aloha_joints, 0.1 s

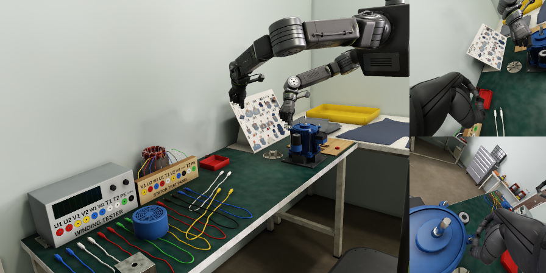R joints 58 20 -85 77 96 -56 -64, 454 32 183, -1 2 -100, -30 95 2, 3, tips 15 27 90, 15 49 92, 6 38 52, -9 35 47, -18 35 43. L joints 101 73 -120 102 103 -34 -22, 508 322 320, 0 0 -100, -76 65 -1, 4, tips 14 -27 90, 15 -48 92, 5 -38 52, -9 -35 47, -18 -35 42. Torso joints 871. Base. Camera -338 1377 627, 68 -67 -29, -72 -69 -8
[1.761, 1.277, -2.100, 1.779, 1.791, -0.592, -0.378, 0.04, 0.014, -0.027, 0.090, 0.015, -0.048, 0.092, 0.005, -0.038, 0.052, -0.009, -0.035, 0.047, -0.018, -0.035, 0.042, 1.010, 0.346, -1.478, 1.335, 1.676, -0.971, -1.110, 0.04, 0.015, 0.027, 0.090, 0.015, 0.049, 0.092, 0.006, 0.038, 0.052, -0.009, 0.035, 0.047, -0.018, 0.035, 0.043, 0.871, 0.000, 0.000, 0.000]

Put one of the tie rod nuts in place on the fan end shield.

[1.761, 1.278, -2.100, 1.779, 1.791, -0.592, -0.378, 0.00, 0.016, -0.035, 0.087, 0.016, -0.040, 0.087, 0.005, -0.037, 0.053, -0.008, -0.035, 0.048, -0.018, -0.035, 0.042, 0.999, 0.341, -1.476, 1.318, 1.678, -0.968, -1.128, 0.00, 0.016, 0.035, 0.087, 0.017, 0.041, 0.088, 0.006, 0.038, 0.052, -0.009, 0.036, 0.047, -0.018, 0.035, 0.043, 0.872, 0.000, 0.000, 0.000]
